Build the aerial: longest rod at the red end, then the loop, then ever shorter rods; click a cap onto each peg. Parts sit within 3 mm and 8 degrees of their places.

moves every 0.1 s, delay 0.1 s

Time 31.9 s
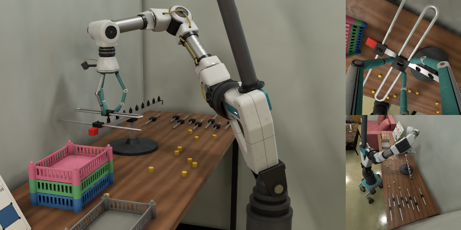C514 R440598670500600500542500591041t500468699i521513698m480513698e506518731

R503502500
R503504500
R502505500
R501505499
R501506499
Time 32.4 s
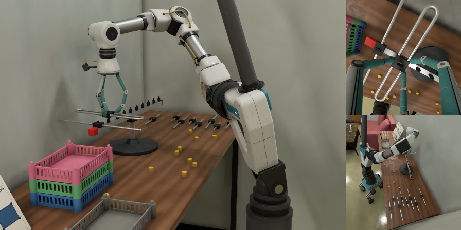C514 R441600670500600500543500591041t500468699i521513698m480513698e506519731

R501506499
R502506499
R502506499m507490497
R502507499
R501507499
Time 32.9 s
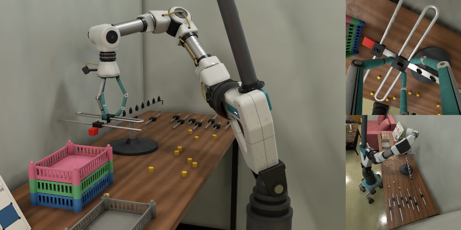C514 R441603670500600500543500590041t500468699i521513698m480512698e505519732

R501507499
R501506499
R501504499
hold
hold
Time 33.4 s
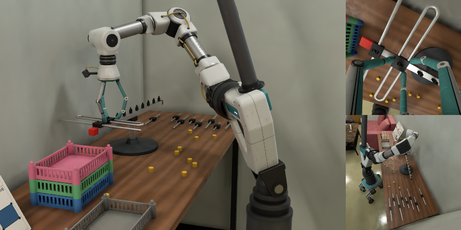C514 R441605670500600500543500591041t500468699i520513698m480512698e505520732

Rt500510498i494492498m506492498
Rt500504499i498497499m502497499
Rt500499500i501500500m499500500
Rt500499500i501501500m499500500
Rt500498500i502501500m498501500
Rt500498500i502501500m498501500
Rt500496500i506502500m494502500
Ri509503501m491504501
Rt500500501
hold
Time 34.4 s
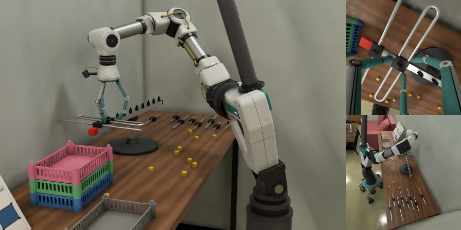C514 R440606670500600500543500591057t500463699i529517699m471517699e505520732

hold
R502497500
R501494500
R501488499
R501482499
R502475499
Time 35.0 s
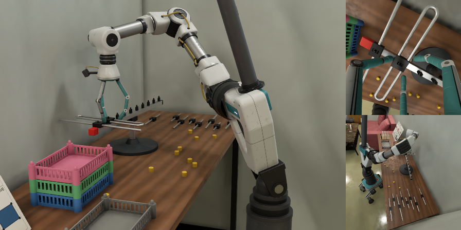C514 R440604670500600500543500590059t500464700i531518699m469518699e505519732

R502469499
R502468499
R501471499e500499498
R501480499e497502500
Re496504501
